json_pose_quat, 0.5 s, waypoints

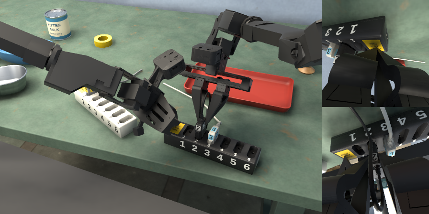R 365 -135 871, -64 3 -77, -9 -99 4, 13. L 358 -75 850, 54 -38 -75, 57 82 0, 0. Camera -147 -268 1322, 71 32 -62, 39 -92 -2
{"right": {"position": [0.365, -0.135, 0.871], "rotation": [0.003, 0.940, -0.051, -0.338], "gripper": 0.013}, "left": {"position": [0.358, -0.075, 0.850], "rotation": [0.336, 0.278, 0.893, -0.107], "gripper": 0.000}}

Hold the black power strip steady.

{"right": {"position": [0.365, -0.135, 0.857], "rotation": [-0.003, 0.939, -0.048, -0.340], "gripper": 0.003}, "left": {"position": [0.358, -0.074, 0.850]}}
